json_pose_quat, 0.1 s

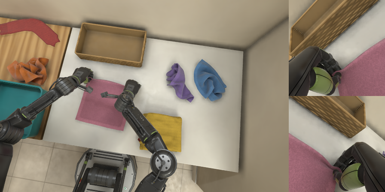R 636 -160 14, 0 0 -100, 99 -11 0, 0, tips 13 45 119, 17 61 124, 3 59 123, -12 60 121, -28 62 109. L 666 83 12, -1 0 -100, -99 10 1, 0, tips 16 -47 118, 20 -60 122, 4 -60 121, -12 -64 122, -28 -67 109. Base. Camera 445 -270 897, 19 3 -98, 15 -99 0
{"right": {"position": [0.636, -0.160, 0.014], "rotation": [0.001, 0.745, 0.667, 0.001], "gripper": 0.000, "thumb": [0.013, 0.045, 0.119], "index": [0.017, 0.061, 0.124], "middle": [0.003, 0.059, 0.123], "ring": [-0.012, 0.060, 0.121], "little": [-0.028, 0.062, 0.109]}, "left": {"position": [0.666, 0.083, 0.012], "rotation": [0.003, 0.670, -0.742, -0.002], "gripper": 0.000, "thumb": [0.016, -0.047, 0.118], "index": [0.020, -0.060, 0.122], "middle": [0.004, -0.060, 0.121], "ring": [-0.012, -0.064, 0.122], "little": [-0.028, -0.067, 0.109]}, "base": [0.000, 0.000, 0.000]}

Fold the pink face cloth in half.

{"right": {"position": [0.633, -0.161, 0.010], "rotation": [0.001, 0.745, 0.667, -0.001], "thumb": [0.021, 0.076, 0.099], "index": [0.020, 0.037, 0.114], "middle": [0.004, 0.049, 0.119], "ring": [-0.012, 0.057, 0.121], "little": [-0.028, 0.059, 0.109]}, "left": {"position": [0.663, 0.083, 0.010], "rotation": [0.002, 0.670, -0.742, -0.002], "thumb": [0.021, -0.071, 0.103], "index": [0.020, -0.039, 0.115], "middle": [0.005, -0.052, 0.120], "ring": [-0.012, -0.060, 0.122], "little": [-0.028, -0.062, 0.109]}}
